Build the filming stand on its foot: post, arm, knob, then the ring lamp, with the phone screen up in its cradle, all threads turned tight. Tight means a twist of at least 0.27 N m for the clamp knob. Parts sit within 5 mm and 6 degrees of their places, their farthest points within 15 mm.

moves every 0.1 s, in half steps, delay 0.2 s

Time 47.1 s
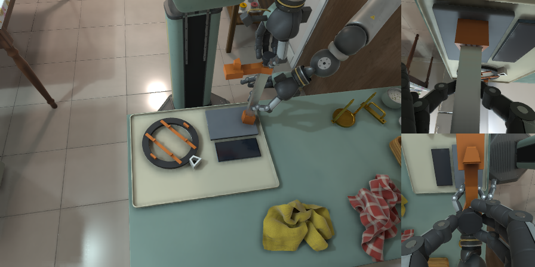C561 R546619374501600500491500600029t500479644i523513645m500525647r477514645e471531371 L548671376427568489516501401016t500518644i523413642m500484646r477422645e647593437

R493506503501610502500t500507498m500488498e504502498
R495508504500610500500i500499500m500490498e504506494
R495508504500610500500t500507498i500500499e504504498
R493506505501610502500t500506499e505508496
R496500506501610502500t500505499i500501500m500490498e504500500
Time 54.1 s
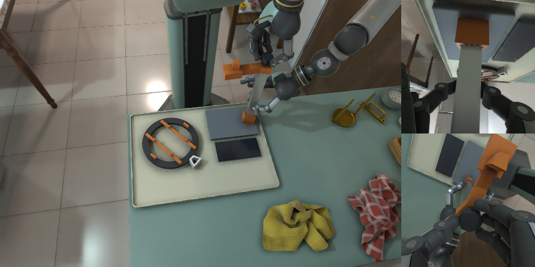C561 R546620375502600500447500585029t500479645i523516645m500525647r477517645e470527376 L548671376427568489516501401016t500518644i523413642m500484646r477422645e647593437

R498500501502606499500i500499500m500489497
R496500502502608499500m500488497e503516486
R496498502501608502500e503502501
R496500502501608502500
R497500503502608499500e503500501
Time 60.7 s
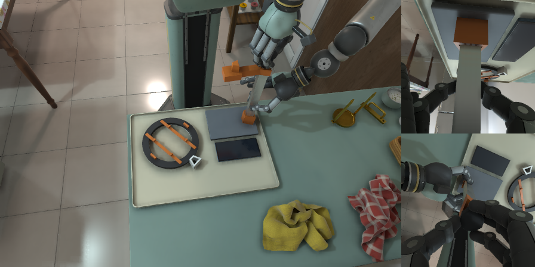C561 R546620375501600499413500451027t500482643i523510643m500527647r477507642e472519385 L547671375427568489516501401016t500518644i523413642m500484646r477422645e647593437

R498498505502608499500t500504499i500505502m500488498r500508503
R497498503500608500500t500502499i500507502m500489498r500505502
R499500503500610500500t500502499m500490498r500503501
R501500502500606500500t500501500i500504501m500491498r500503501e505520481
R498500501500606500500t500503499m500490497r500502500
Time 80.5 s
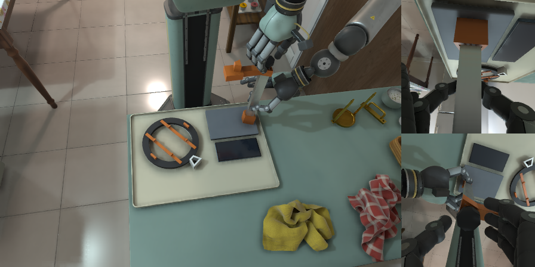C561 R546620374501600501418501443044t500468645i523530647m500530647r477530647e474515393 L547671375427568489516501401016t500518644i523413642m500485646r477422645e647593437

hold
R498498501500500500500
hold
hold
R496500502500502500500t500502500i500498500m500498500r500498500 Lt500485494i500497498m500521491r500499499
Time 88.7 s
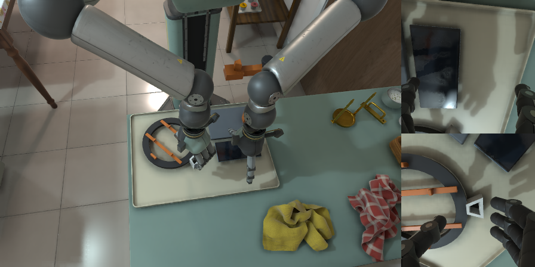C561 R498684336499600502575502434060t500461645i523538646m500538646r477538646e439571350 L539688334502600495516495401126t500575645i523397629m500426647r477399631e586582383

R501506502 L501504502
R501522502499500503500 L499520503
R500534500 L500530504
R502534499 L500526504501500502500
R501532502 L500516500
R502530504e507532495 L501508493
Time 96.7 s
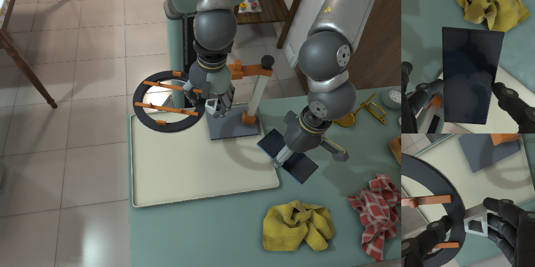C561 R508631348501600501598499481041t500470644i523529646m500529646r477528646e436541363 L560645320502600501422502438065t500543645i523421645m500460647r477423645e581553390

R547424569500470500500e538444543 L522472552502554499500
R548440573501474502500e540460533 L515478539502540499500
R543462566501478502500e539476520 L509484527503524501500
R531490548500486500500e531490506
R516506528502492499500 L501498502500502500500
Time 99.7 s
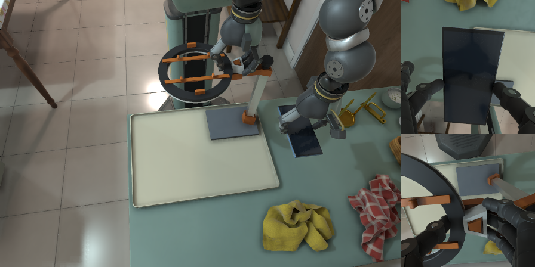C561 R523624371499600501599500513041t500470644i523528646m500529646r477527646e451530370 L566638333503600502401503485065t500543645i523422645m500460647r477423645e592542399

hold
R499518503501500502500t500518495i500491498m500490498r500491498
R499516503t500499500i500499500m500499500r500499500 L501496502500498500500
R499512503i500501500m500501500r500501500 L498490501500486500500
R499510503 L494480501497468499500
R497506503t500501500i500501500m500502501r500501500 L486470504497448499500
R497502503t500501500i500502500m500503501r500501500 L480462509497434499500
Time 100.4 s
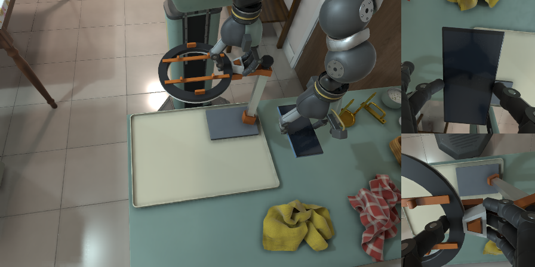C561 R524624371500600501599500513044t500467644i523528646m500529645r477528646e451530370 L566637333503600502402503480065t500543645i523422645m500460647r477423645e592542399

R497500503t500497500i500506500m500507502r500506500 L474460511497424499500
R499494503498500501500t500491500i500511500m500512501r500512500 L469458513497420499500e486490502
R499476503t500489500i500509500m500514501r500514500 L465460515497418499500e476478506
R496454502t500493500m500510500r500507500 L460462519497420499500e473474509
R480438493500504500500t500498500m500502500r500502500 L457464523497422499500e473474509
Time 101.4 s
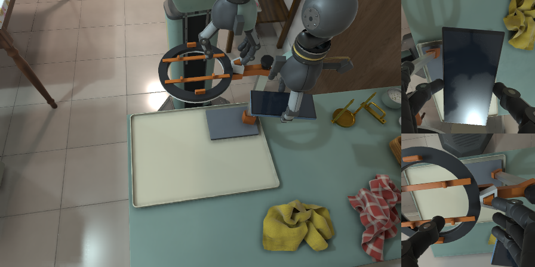C561 R515610366499600501600501509064t500459645i523540646m500541646r477540646e440525376 L549619340503600501500501400065t500543645i523422645m500460647r477423645e586533404

R396492434e440508521 L441474534497426499500e473486507
R399496432499496503500e451512512 L441476536497430499500e470486506
R403496430499492503500e461512510 L440480537498430501500e467484510
R412494437499492503500e471510508 L436482538498432501500e466486508
R431490451498494501500e482506508 L433484542498432501500e466490506
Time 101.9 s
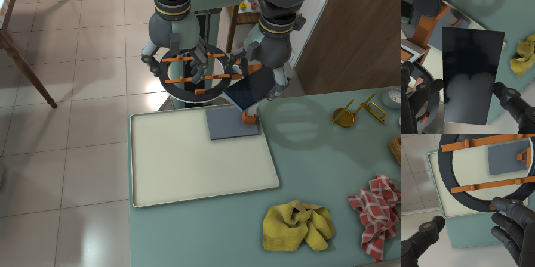C561 R485607347500600502600500508064t500459645i523540646m500540646r477540646e420525384 L533612348503600500565498424065t500543645i523422645m500460647r477423645e579528407

R454488469 L431486542498434501500e465492504
R479492487 L430492545498438501500e466500497
R495496498 L428498546498440501500e462498499
L432504544498444501500e461504495
L437510540498452501500e466512486
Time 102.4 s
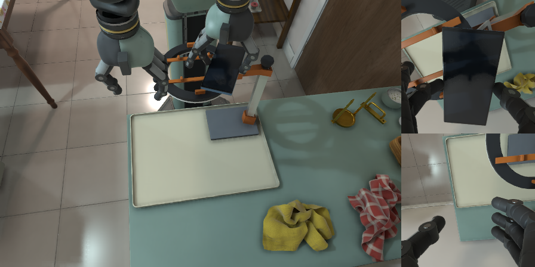C561 R468605335500600501599500512064t500459645i523540646m500540646r477540646e414527386 L513609358503600500597497476065t500543645i523422645m500460647r477423645e569525409

L453518529499466503500e477518482
L471522519501480502500
L489514511
hold
hold
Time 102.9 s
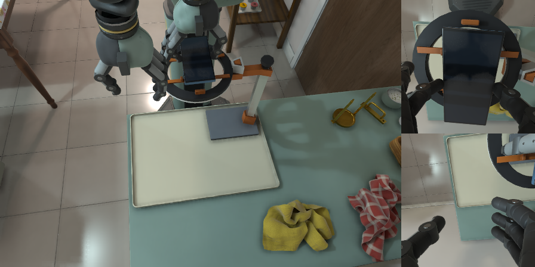C561 R468605335499600501599500512064t500459645i523540646m500540646r477540646e415526386 L498613367503600500599497514065t500543645i523422645m500460647r477423645e562527406

hold
R502498504 L500498504
hold
L503502503499498503500
L505510502499498507500
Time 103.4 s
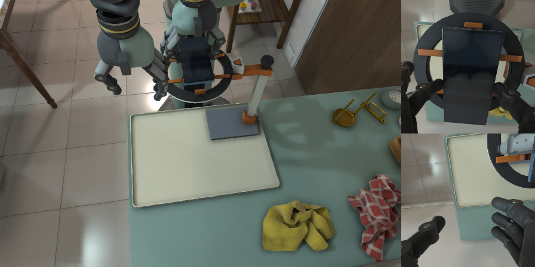C561 R468605335499600501599501512064t500459645i523540646m500540646r477540646e415526386 L498613367502600501599497514065t500543645i523422645m500460647r477423645e562528405

L508512503
L506506504
L502500504501500502500
hold
hold
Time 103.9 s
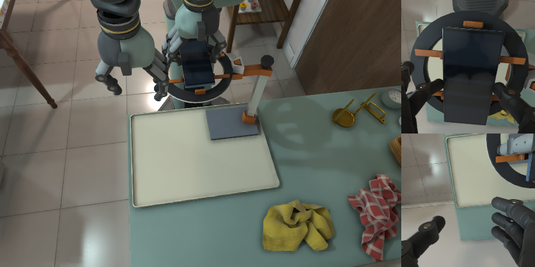C561 R469605335499600501599501512064t500459645i523540646m500540646r477540646e415526386 L499616367499600500599501515065t500543645i523422645m500460647r477423645e565530404

L501498502
L501502502
L502506504
L502508504
L502510504
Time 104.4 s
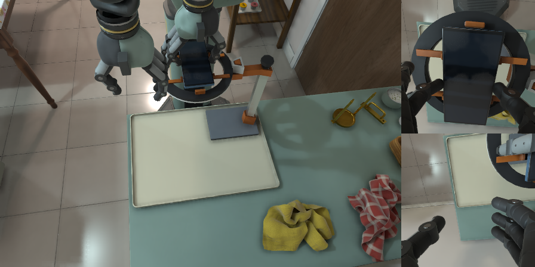C561 R469605335499600501599500512064t500459645i523540646m500540646r477540646e415526386 L498616367499600501599501515065t500543645i523422645m500460647r477423645e566530403

L502512504
L502506504
L502500504
hold
hold
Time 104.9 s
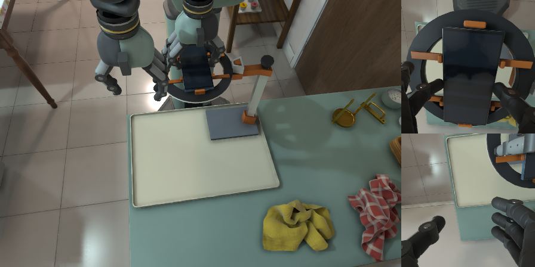C561 R469605335499600501599500512064t500459645i523540646m500540646r477540646e415526386 L498619367499600501599501515065t500543645i523422645m500460647r477423645e566532402

L502498504t500489499m500517497
Lt500496500m500506500
Lt500501500m500499500
L501498502
Lt500501500
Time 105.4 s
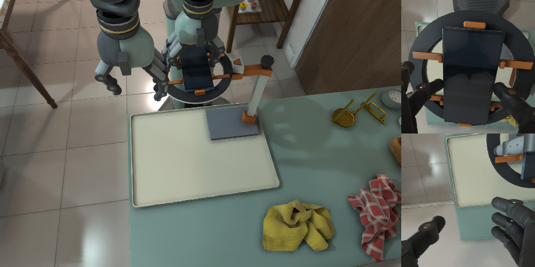C561 R469605335499600501599500512064t500459645i523540646m500540646r477540646e415526386 L498620367499600501599501515067t500544645i523422645m500459647r477423645e566532402

L502496504m500499500
L502478504
L505458507
L514446529500502500500t500505500i500488494m500496500r500488494
L526442552t500507500i500486492m500493500r500486492
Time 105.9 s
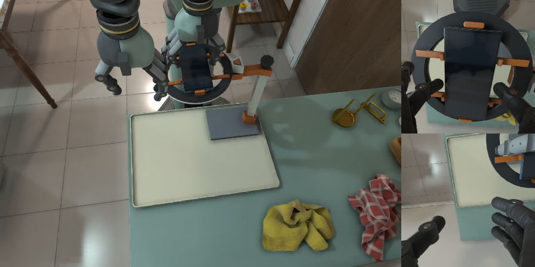C561 R469605335499600501599500512064t500459645i523540646m500540646r477540646e415526386 L498616367499600501599501515069t500545645i523422645m500458647r477423645e566531402

L538454573t500507500i500486492r500482490e549462544
L543468581i500489492r500485490e554462551
L537476571500498500500i500489492r500489492e545476539
L525482548i500491492r500494495
L510490524t500499500
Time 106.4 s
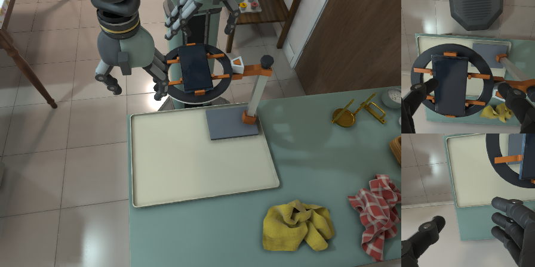C561 R469605335499600501599500512064t500459645i523540646m500540646r477540646e415526386 L507605383498600500599502515082t500552646i523406636m500452647r477402633e576522413

L503496507t500498500r500497497
hold
Li500498498
Lr500497497
Li500498498
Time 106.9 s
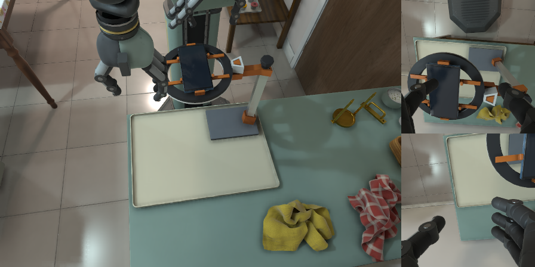C561 R468605335499600501599500512064t500459645i523540646m500540646r477540646e415527386 L509603387498600501599501515082t500551646i523402633m500452647r477400631e581520416

L502498504
L502498504
hold
hold
hold
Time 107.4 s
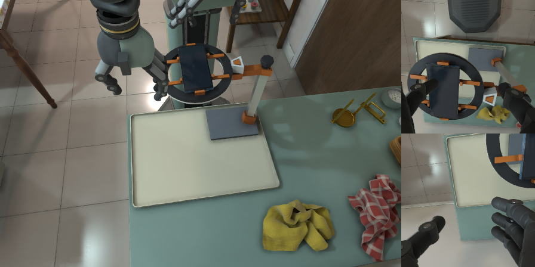C561 R469605335499600501599500512064t500459645i523540646m500540646r477540646e415527386 L509603387499600501599501515082t500551646i523404635m500452647r477400631e581520416

hold
hold
hold
L502500504
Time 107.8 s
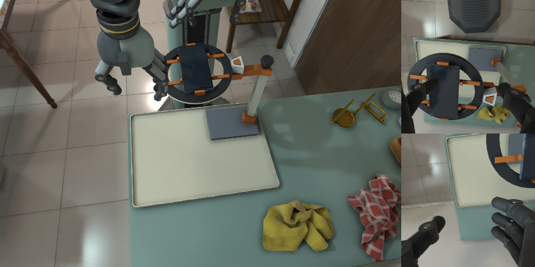C561 R469605335499600501599500512064t500459645i523540646m500540646r477540646e415527386 L509603388499600501599501515082t500551646i523404635m500452647r477400631e581520416

hold
hold
R502498504 L502498504
done
